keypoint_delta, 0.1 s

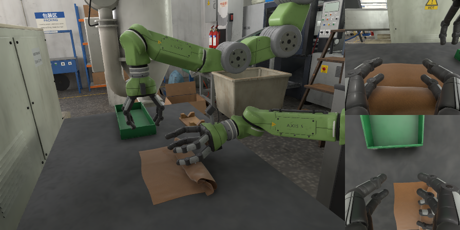R -106 272 726, 0 100 0, 97 0 26, 61, tips 18 -39 147, 18 38 147, -18 38 147, -18 -39 147. L -9 308 599, -95 17 -25, -25 4 97, 79, tips 18 48 147, 18 -48 147, -18 -48 146, -18 48 146. Base. Camera 358, -2 33 94, 100 5 0

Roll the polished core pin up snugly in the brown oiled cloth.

R500500500495500499504500501t500500500i500500500m500500500r500501500 L469506491498502503501498494t500501500i500500500m500499500r500500501 B500500500
